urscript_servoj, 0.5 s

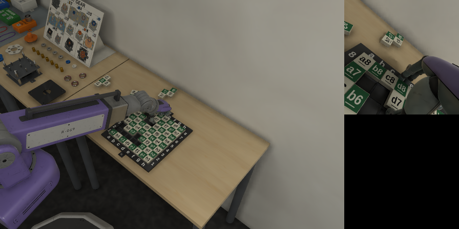R joints 20 71 57 11 -34 -16, 640 -175 824, 1 2 -100, 98 -19 0, 55, tips 15 12 122, 24 81 123, 6 81 123, -8 29 64, -17 31 57. Torso joints 702. Base. Camera -172 -684 1907, 59 32 -74, 50 -87 2
servoj([0.3481, 1.2327, 0.057, 0.1992, -0.5987, -0.2837])
rq_move(105)
set_thumb([0.015, 0.012, 0.122])
set_index([0.024, 0.081, 0.123])
set_middle([0.006, 0.081, 0.123])
set_ring([-0.008, 0.029, 0.064])
set_little([-0.017, 0.031, 0.057])
set_torso([0.702])
set_base([0.000, 0.000, 0.0000])

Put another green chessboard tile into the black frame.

servoj([0.3475, 1.2303, 0.058, 0.1991, -0.5972, -0.2832])
rq_move(98)
set_thumb([0.015, 0.010, 0.122])
set_index([0.024, 0.082, 0.123])
set_middle([0.006, 0.082, 0.123])
